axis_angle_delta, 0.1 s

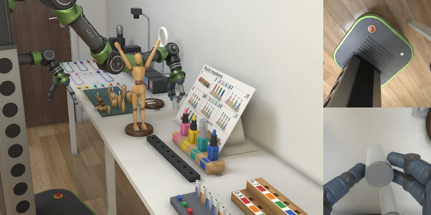R 651 -265 72, 0 5 -100, 7 100 5, 23, tips 0 -20 144, 12 20 146, -12 19 146. L 236 160 31, 0 0 -100, 57 -82 0, 126, tips 0 75 145, 12 -74 147, -12 -74 147. Base. Camera -569 -1673 697, 59 73 -34, 78 -62 1

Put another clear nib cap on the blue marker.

right position: 0.8 -1.3 5.1; rotation: -0.89 0.40 0.24 1.9; gripper: 0.8; thumb: 0.0 0.6 -0.2; index: 0.0 -0.5 -0.2; middle: 0.0 -0.5 -0.1
left position: 0.0 0.0 0.0
base: 0.0 0.0 0.0
